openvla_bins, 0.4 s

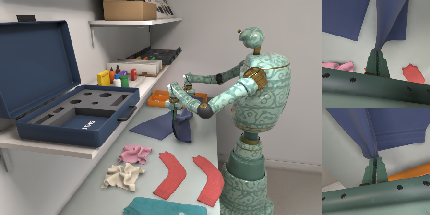R 217 -42 1873, 0 93 38, -91 -16 37, 5. L 85 72 1496, 2 93 38, 90 15 -40, 2. Base. Camera 1606, 0 -92 -38

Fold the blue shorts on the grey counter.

116 134 136 128 131 130 4 98 139 146 128 131 129 3 128 128 128
